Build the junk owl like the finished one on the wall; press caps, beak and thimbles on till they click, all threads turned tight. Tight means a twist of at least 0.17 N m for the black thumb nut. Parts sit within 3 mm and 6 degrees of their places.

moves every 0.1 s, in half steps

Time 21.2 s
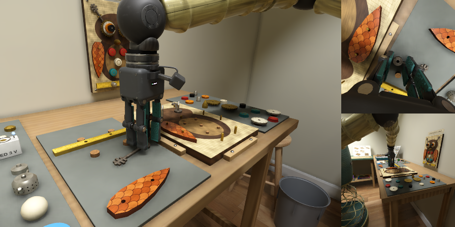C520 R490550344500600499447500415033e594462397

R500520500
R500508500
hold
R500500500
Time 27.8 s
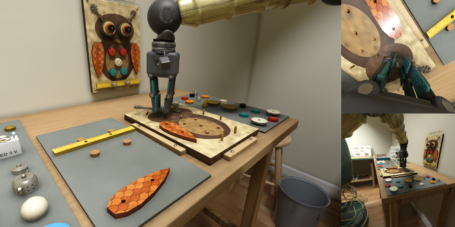C520 R498544384499600499402499521020e615458398

R500520500
R500522500
R498516499500500500510
R499508497500500500508
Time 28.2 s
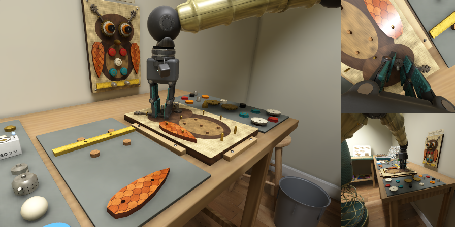C520 R498548384499600499402499521030e614460398

hold
R500500500
R500500500
hold
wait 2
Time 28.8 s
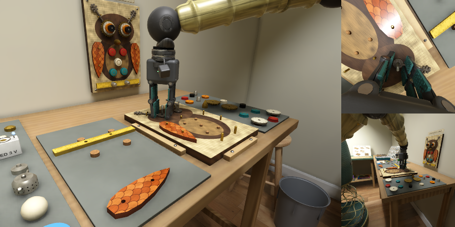C520 R498548384499600499402499521029e614460399

R500482500
R499462497
R490438487500508500500e500476489
R477426476500516500500e487468484
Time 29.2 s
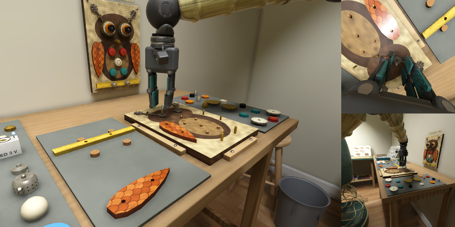C520 R497538382499600499403499525029e615456397

R455450456500522500500e456464480
R434480437500528500500e425466477
R423500429501530498500e411472475
R424502427500530500500e408476472
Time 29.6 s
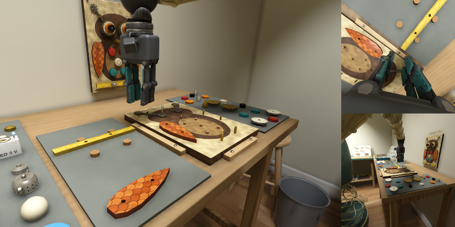C520 R482534369499600499410500545029e600449392

R425500427500530500500e412476467
R425500427500530500500e413478464
R428502431500528500500e418482463
R438504439500526500500e427486467
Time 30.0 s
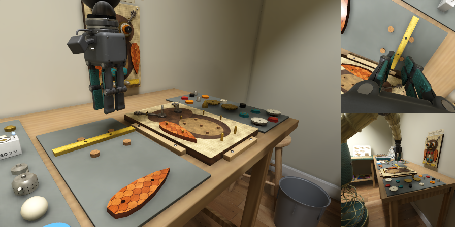C520 R468534355500600500421500561029e581444384

R458516460499522502500e451496478
R480530481499514502500e473506492
R495530496499508502500e487508499
R501520498499506502500e495506502
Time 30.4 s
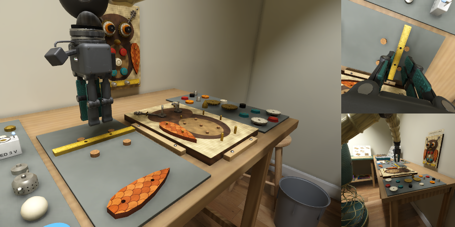C520 R463539350500600499429500570029e573445381

R501510498502504501500e499504502
R500506500e497504501
hold
R501500498
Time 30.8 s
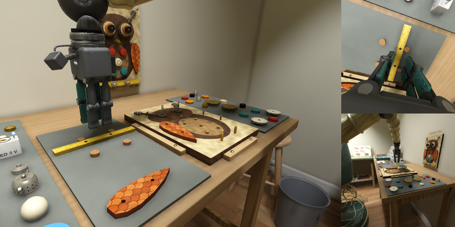C520 R462541349499600500430500572029e572445382

hold
hold
hold
R502514501
R503530499498500499500
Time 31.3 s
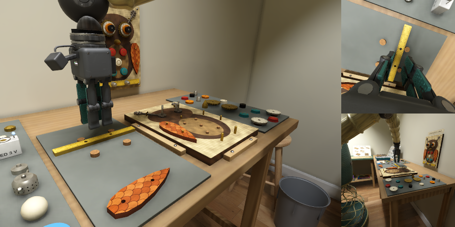C520 R463542349499600500430500572029e572445382

R501540498
R500542500
R500534500
R500520500
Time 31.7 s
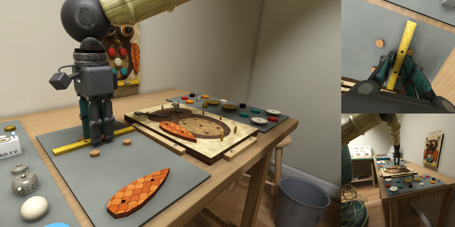C520 R463551349500600499430501572029e570449383

R500508500
hold
hold
R501498498500500500471
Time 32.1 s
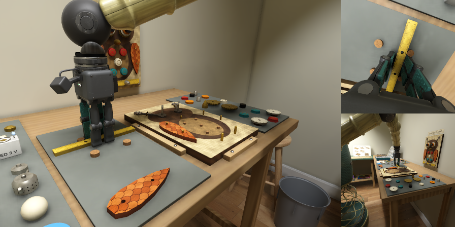C520 R463552349500600499430500572029e570449383

hold
hold
hold
hold
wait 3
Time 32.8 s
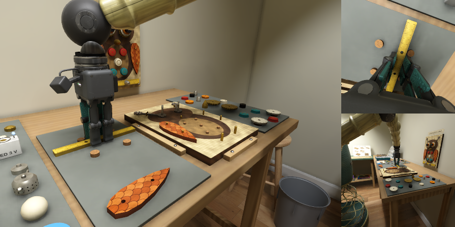C520 R463551349500600499430500572019e570449383

R500484500e506498502
R504464501e514490501
R523446501e536476501
R549438502e559466504
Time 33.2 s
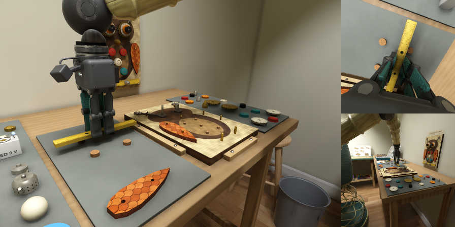C520 R465545349499600499430500572019e574446383

R574452503e577470511
R591476504e588480518
R602494504e591490519
R604498505e594494518
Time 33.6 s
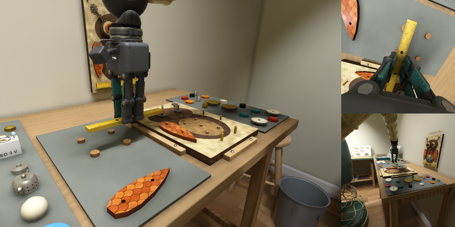C520 R481538350499600499430500572019e593441386

R602500504e595496516
R602502504e595500514
R601500506e599504511
R602500504e600508507
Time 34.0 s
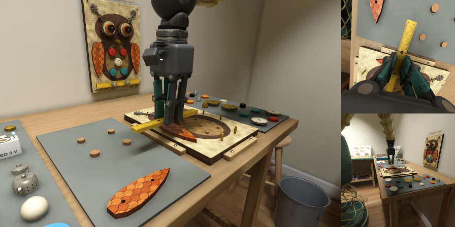C520 R506538351499600499430500572019e614441389

R602500504e603512506
R602502504e604518505
R595502503e601522501
R585504503e591524499
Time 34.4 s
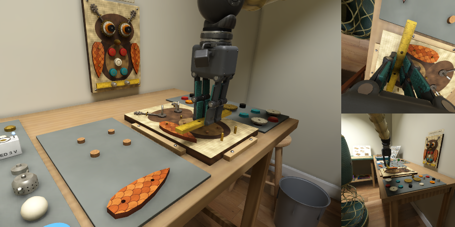C520 R528538352499600499430499572019e637445390

R563506504
R544508502
R527510502
R514510501
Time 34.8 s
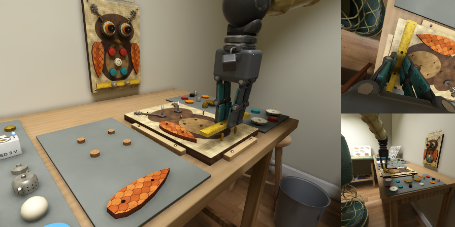C520 R539540353499600499430500572019e649449389

R506508500
hold
R499502497500502500500
hold
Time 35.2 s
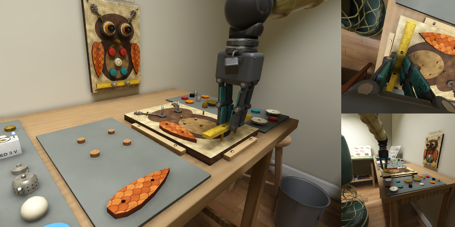C520 R539541353500600499431500572019e649449390

R500500500
hold
hold
hold
hold
